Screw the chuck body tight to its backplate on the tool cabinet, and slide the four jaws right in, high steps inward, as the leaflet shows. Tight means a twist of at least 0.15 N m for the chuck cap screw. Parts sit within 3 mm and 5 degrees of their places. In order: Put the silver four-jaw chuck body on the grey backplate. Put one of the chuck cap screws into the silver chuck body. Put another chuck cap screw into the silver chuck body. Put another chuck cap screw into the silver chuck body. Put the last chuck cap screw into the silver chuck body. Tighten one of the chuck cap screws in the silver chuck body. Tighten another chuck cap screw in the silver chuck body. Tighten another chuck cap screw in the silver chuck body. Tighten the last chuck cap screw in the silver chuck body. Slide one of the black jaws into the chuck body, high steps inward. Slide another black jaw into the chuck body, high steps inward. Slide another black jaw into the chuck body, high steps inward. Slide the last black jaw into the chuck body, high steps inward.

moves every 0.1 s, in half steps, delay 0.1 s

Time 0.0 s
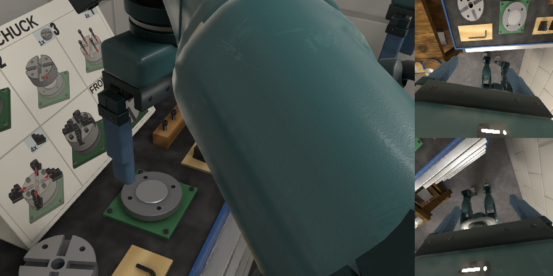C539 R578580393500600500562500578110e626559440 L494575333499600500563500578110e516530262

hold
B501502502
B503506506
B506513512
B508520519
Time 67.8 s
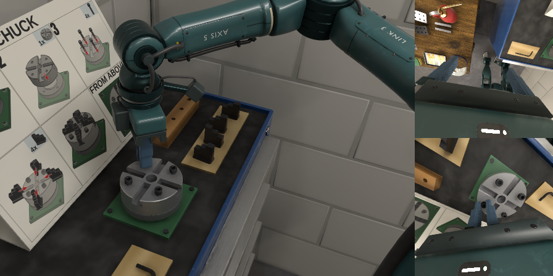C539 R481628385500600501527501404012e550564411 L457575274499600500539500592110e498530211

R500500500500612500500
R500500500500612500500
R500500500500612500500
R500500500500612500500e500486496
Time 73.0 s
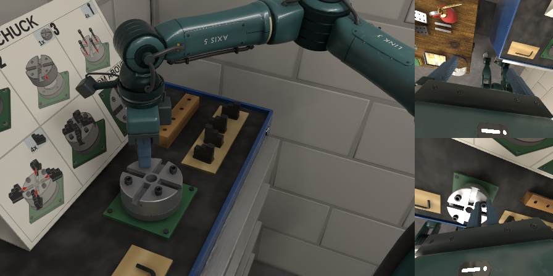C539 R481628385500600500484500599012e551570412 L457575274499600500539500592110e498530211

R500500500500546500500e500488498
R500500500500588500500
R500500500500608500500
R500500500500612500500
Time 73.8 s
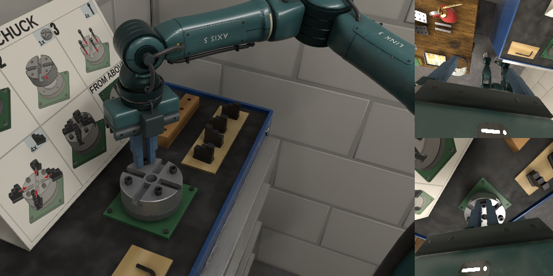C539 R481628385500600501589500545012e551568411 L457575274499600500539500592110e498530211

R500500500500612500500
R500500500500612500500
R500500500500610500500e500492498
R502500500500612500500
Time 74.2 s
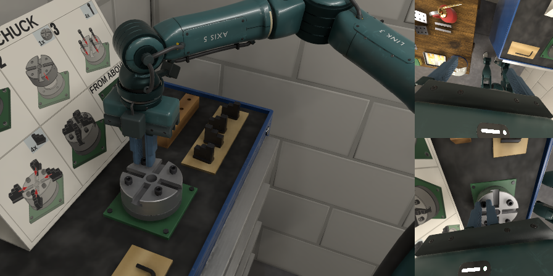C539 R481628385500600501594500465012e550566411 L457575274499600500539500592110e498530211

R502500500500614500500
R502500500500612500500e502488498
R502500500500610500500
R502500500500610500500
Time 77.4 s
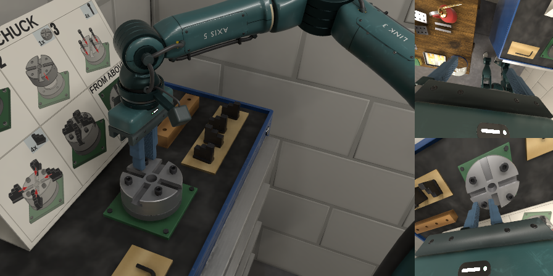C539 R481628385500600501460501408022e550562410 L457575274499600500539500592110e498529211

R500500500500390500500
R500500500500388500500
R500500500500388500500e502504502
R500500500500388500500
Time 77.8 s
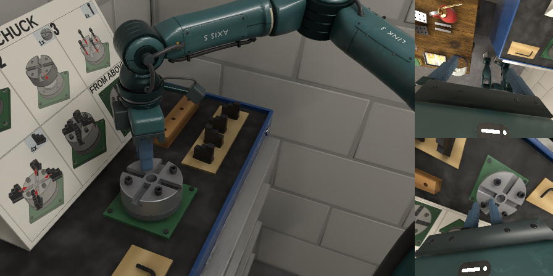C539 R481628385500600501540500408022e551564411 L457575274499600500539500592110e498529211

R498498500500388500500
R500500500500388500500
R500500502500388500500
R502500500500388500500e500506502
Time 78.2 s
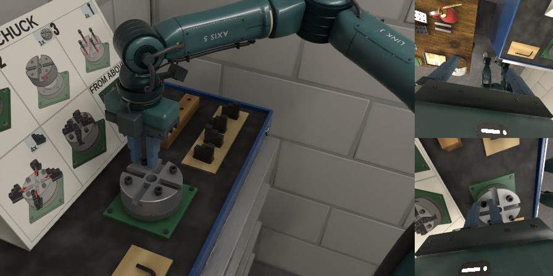C539 R481628385500600501595500468022e551566411 L457575274499600500539500592110e498530211

R500500500500388500500
R500500500500388500500
R500500500500388500500
R500500500500388500500e500500500
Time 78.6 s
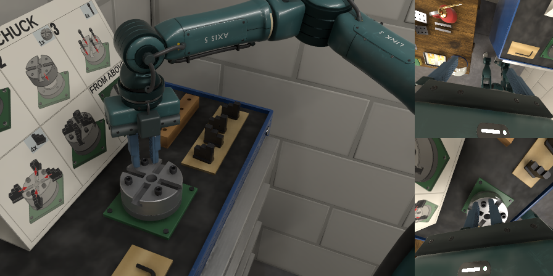C539 R481628385500600501588500548022e551568412 L457575274499600500539500592110e498529211

R500500500500388500500
R500498500500388500500
R500500500500388500500
R498500500500396500500
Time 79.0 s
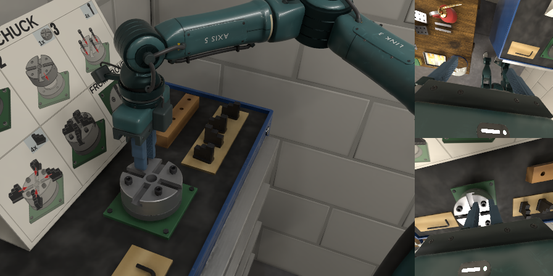C539 R481628385500600500523500597022e551568412 L457575274499600500539500592110e498529211

R500502500502434500500
hold
hold
hold
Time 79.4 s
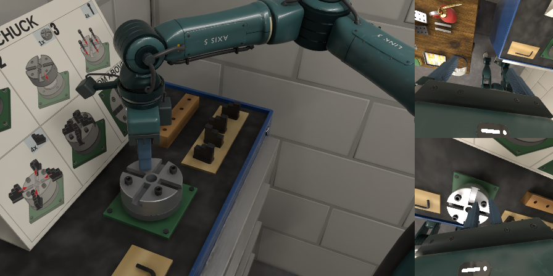C539 R481628385500600501484499599022e551570412 L457575274499600500539500592110e498529211

R500498500500500500478
hold
R500500500
hold
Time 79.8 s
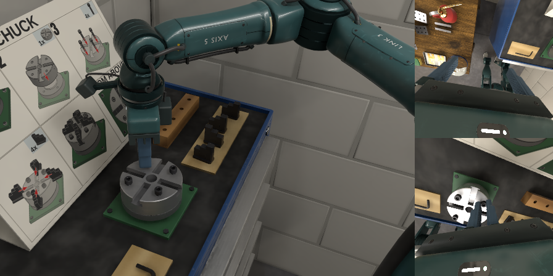C539 R481628385500600501484499599012e551570412 L457575274499600500539500592110e498529211

R500500500500526500500
R500500500498570500500e498494498
R500500500498600500500
R500500500500612500500
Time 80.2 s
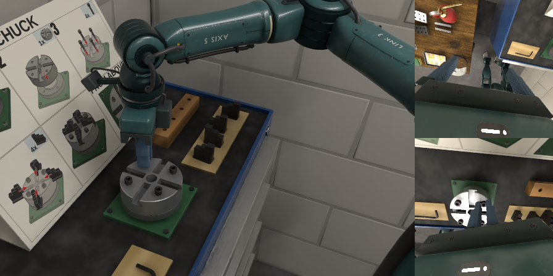C539 R481628385500600500517500599011e551569412 L457575274499600500539500592110e498530211

R500500500500614500500
R500500500500612500500e500488498
R500500500500612500500
R500500500500612500500
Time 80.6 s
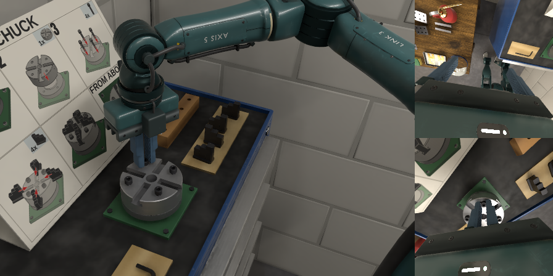C539 R481628384500600500585500553011e551568411 L457575274499600500539500592110e498529211

R500500500500612500500
R500500500500612500500
R500500500500614500500e502488498
R500500502500614500500
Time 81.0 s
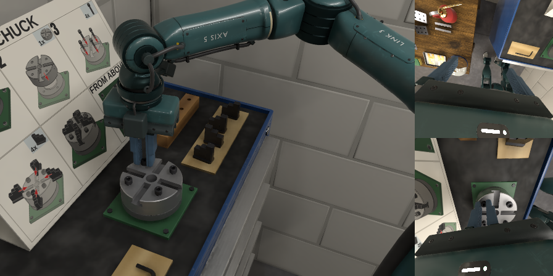C539 R481628384500600501596500474011e550567411 L457575274499600500539500592110e498529211

R502500500500614500500
R502500500500614500500
R502500500500612500500
R502500500500614498500e500486496
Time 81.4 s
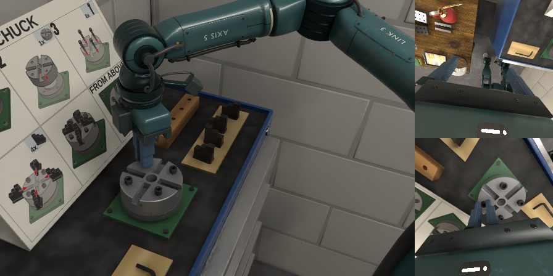C539 R481628385500600501545501411011e551565411 L457575274499600500539500592110e498530211

R500500500500614500500
R500500498500614500500
R500500500500588500500
R500500500500544500500
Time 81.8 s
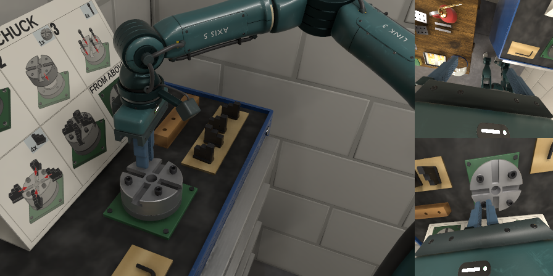C539 R481628385500600500465501406011e551562410 L457575274499600500539500592110e498529211

hold
hold
R500500500500546500500
R500500500500584500500
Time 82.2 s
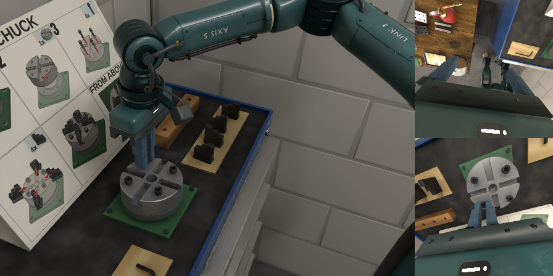C539 R481628385500600500453501412010e551562410 L457575274499600500539500592110e498530211

R500500500500566500500
R500500500500526500500
hold
hold
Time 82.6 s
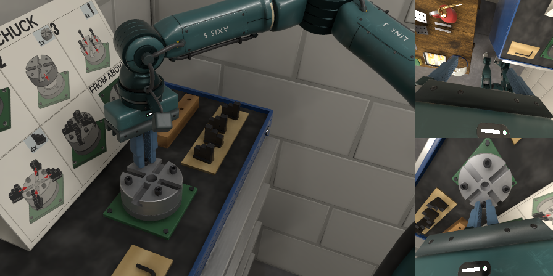C539 R481628385500600500424500435012e551561410 L457575274499600500539500592110e498530211

R500500500500500500514
R500500500500500500510
hold
hold
R500496500500476500500
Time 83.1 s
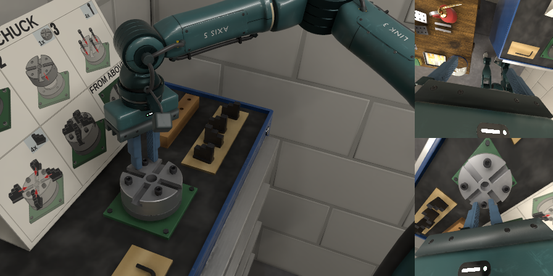C539 R481628385500600500424500435022e551561410 L457575274499600500539500592110e498530211

R500486500500434500500e500494498
R500480500500404500500e502494500
R500480498500392500500e504498502
R503484494500390500500
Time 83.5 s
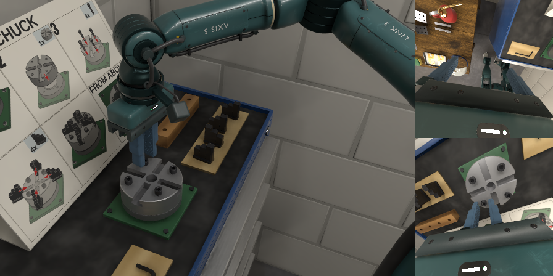C539 R481625384500600500456500410022e551561410 L457575274499600500539500592110e498530211

R507490487500392500500
R508494479500392500500
R512498475500390500500
R511500473500390500500
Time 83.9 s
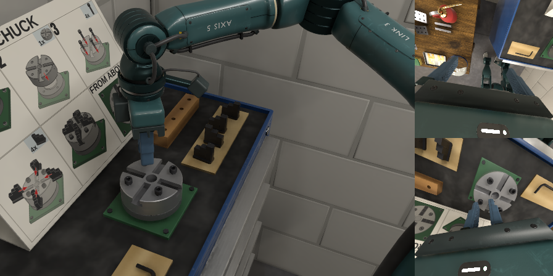C539 R482623382500600500535500406022e551562410 L457575274499600500539500592110e498530211

R512500475500390500500e500500500
R511500473500392500500
R513500473500392500500
R513500473500392500500
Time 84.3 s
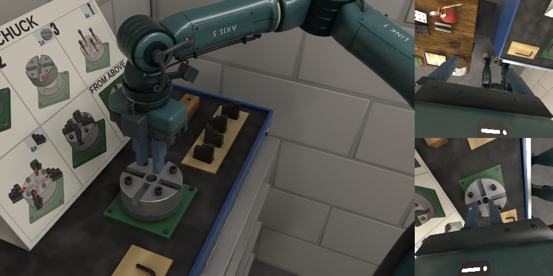C539 R484623376500600501592500461022e551563410 L457575274499600500539500592110e498530211

R511500473500392500500
R511502473500390498500e496506498
R511502473500390498500e496500496
R510504479500392500500
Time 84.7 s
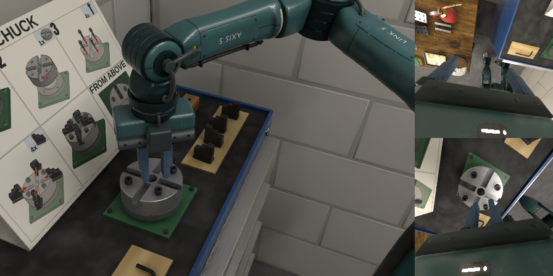C539 R487623370500600501592500540022e550564410 L457575274499600500539500592110e498530211

R507508487500390500500
R503512494500390498500
R500516498500390498500
R500516500500394500500e500508502
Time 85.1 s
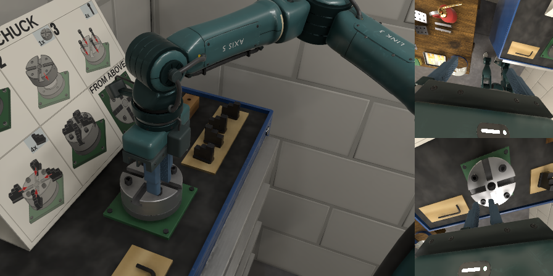C539 R488625367500600501534499594022e549567410 L457575274499600500539500592110e498530211

R500516500498402500500
R500510500500426500500
R500506500500464500500
hold
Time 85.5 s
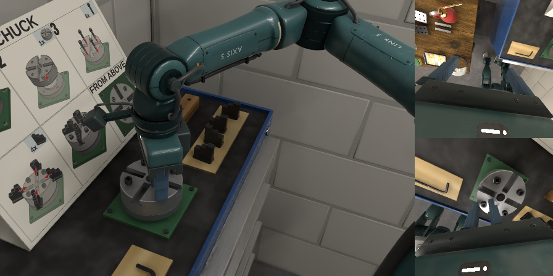C539 R488628367501600500466500594022e549569410 L457575274499600500539500592110e498530211

R500500500
hold
R500500500500500500478
hold
hold
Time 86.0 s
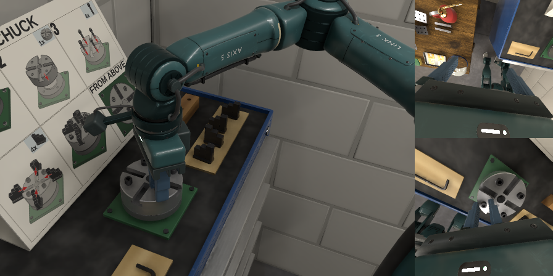C539 R488628367500600500462500593017e549569411 L457575274499600500539500592110e498530211

hold
R500500500500526500500
R498500498500570500500
R498500498500600500500
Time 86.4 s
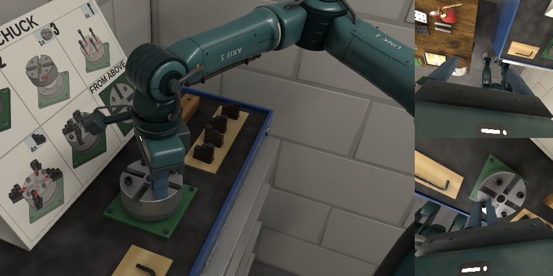C539 R488628367500600500469500595011e549569411 L457575274499600500539500592110e498530211

R498500498500608500500
R498500500500610500500e500488498
R498500500500612502500
R498502500500612502500
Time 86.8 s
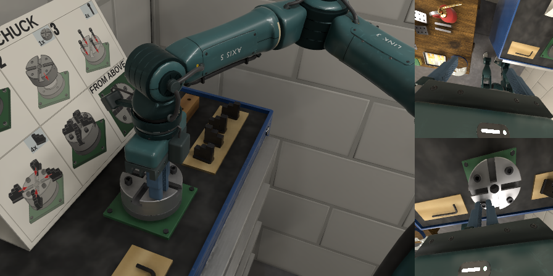C539 R488628367501600500544500590011e549568410 L457575274499600500539500592110e498529211

R498502500500612500500
R498502500500612500500
R498502500500612500500e502486498
R498502500500612500500
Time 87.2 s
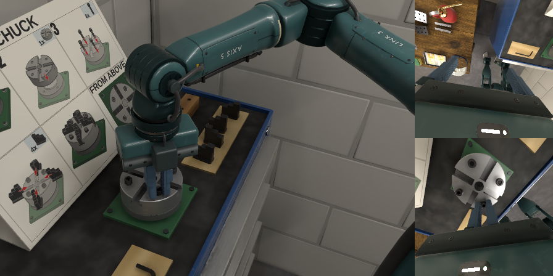C539 R488628366500600500596500528011e549567410 L457575274499600500539500592110e498529211

R500502500500612500500
R500502500500610500500
R500502500500610500500
R500502500500612500500
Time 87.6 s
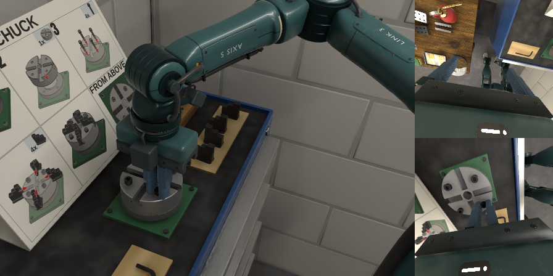C539 R488628366500600500586500449011e549565410 L457575274499600500539500592110e498530211

R500502500500612500500e500484496
R500502500500610500500
R502502500500612500500
R502502500500612500500
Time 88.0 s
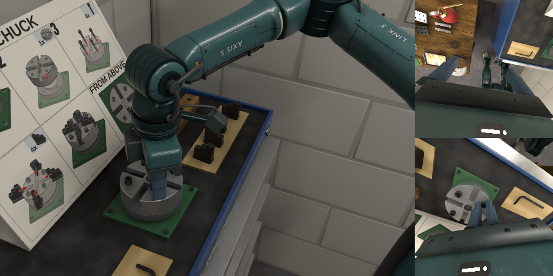C539 R488628367500600500521500402011e549562409 L457575274499600500539500592110e498529211

R502502500500610500500
R502502498500612498500
R502502498500612498500
R502502498500610500500e499484494
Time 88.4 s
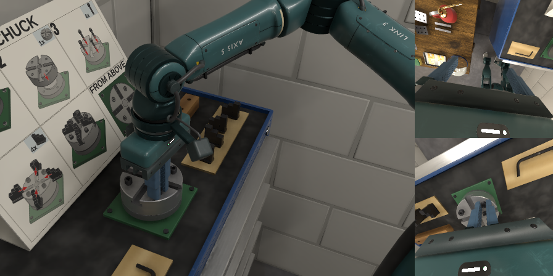C539 R488628367500600501441501419011e549560409 L457575274499600500539500592110e498529211

R502502498500612500500
R500502496498610500500
R500502496498610500500
R500502496498612500500
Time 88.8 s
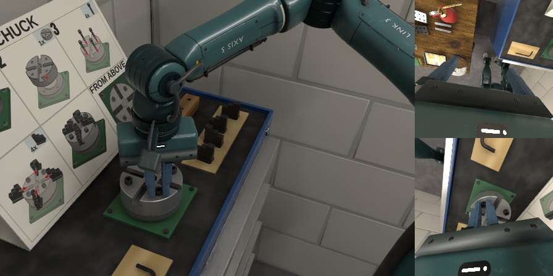C539 R488628367500600501401500488011e549558408 L457575274499600500539500592110e498530211

R500502496500612500500e499482492
R500502496500586500514
R500502496498544500511
hold
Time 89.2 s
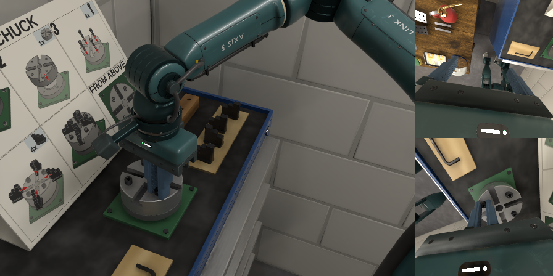C539 R488628367500600501420500560012e549554406 L457575274499600500539500592110e498530211

hold
R498498500500474500500
R498498500500430500500
R500500502500398500500
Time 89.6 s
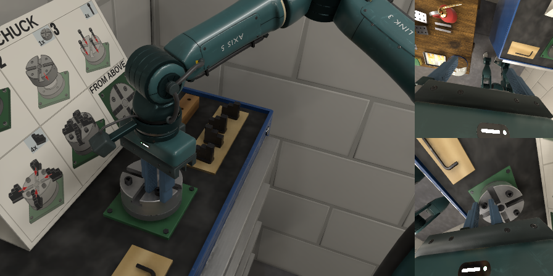C539 R488628366500600500419500559022e549555406 L457575274499600500539500592110e498530211

R500500502500390500500
R500500500500388502500e500508504
R500500500500388500500
R500500500500388500500
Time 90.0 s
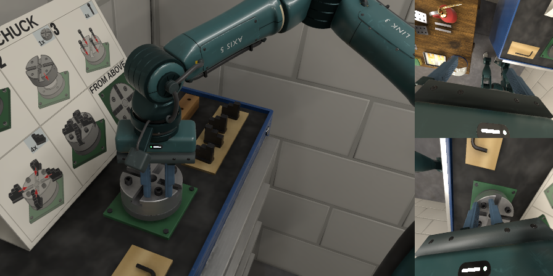C539 R488628367500600500401500484022e549558408 L457575274499600500539500592110e498529211

R500500500500388500500
R500500500500390500500
R500500500500388500500
R500500500500388500500e502508504
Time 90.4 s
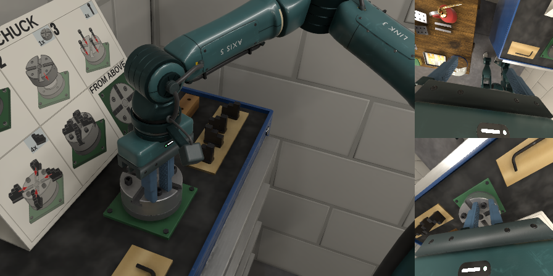C539 R488628367501600500445501417022e549561409 L457575274499600500539500592110e498529211

R500500500500388500500
R500498500500388500500
R500500500500388500500
R500502500500388500500e500506502
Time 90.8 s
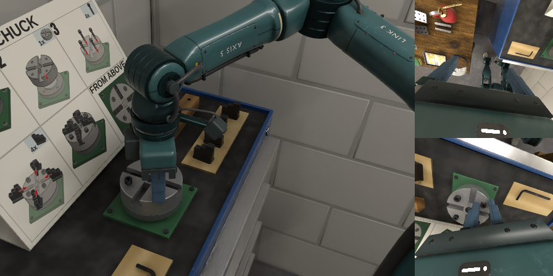C539 R488628366500600501524500403022e549563409 L457575274499600500539500592110e498530211

R500500500498390500500
R500498500498388500500
R500500502500388500500
R500500500500388500500e500502500
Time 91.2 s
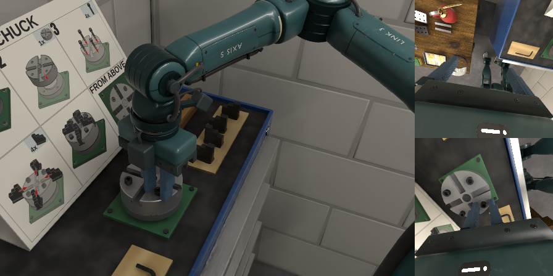C539 R488628366500600500588500453022e549565410 L457575274499600500539500592110e498529211

R500500500500390500500
R500500500500388500500
R500500500500388500500
R500500500500388500500
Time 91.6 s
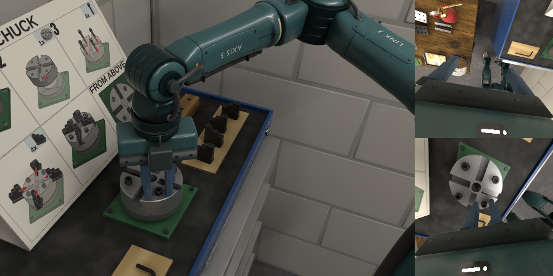C539 R488628367500600500595500533022e549566410 L457575274499600500539500592110e498530211

R500500500500388500500
R500500500500386500500e500502500
R500500500500388500500
R500500500500388500500
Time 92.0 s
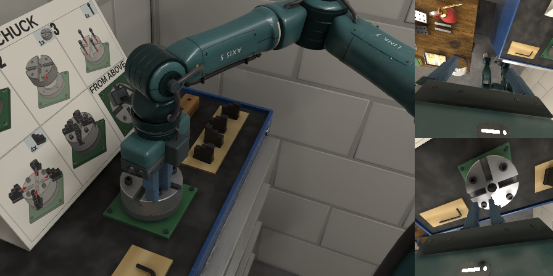C539 R488628367500600500540500592022e549568410 L457575274499600500539500592110e498530211

R500500500500388500500
R500500500500414500500
R500500500500458500500
R500500500500488500500
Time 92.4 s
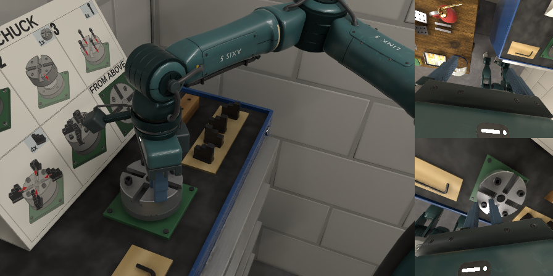C539 R488628367500600500465500594022e549570411 L457575274499600500539500592110e498530212

hold
hold
R500500500500500500478
hold
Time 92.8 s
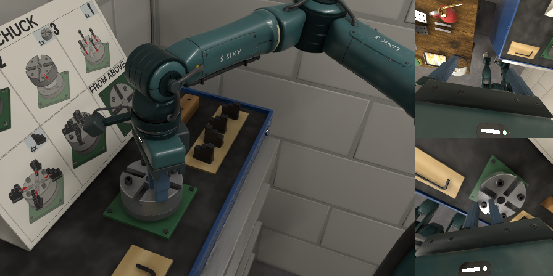C539 R488628367500600500460500592022e549570411 L457575274499600500539500592110e498530212

hold
hold
R500500500500526500500e500488498
R500500500500570500500
